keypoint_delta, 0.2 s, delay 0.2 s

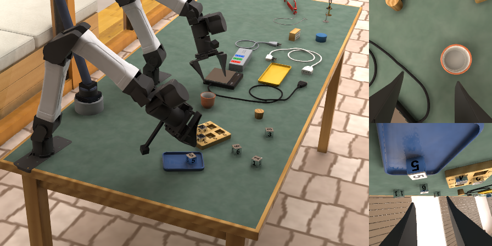R 43 971 1577, 67 62 41, -53 2 85, 46. L 135 949 1983, 29 90 -33, -95 23 -21, 75. Camera 1047, 2 50 87, 100 -3 0

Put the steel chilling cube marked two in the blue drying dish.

R502487570494504519484502512 L500500500
